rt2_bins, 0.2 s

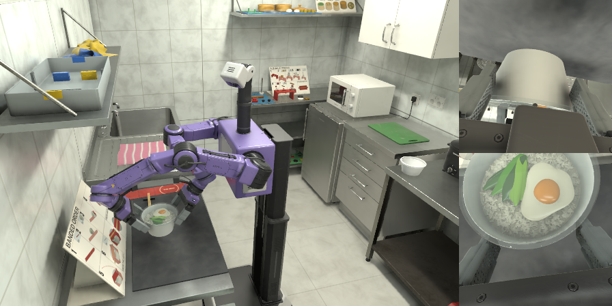R 392 174 147, 64 9 -77, 14 -99 0, 94. L 519 188 147, -65 -5 -76, 8 -100 0, 94. Base. Camera 472 1309 986, -24 -86 -44, -97 26 1

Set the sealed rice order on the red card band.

0 128 128 128 128 128 128 0 128 128 128 128 128 128 0 127 128 123
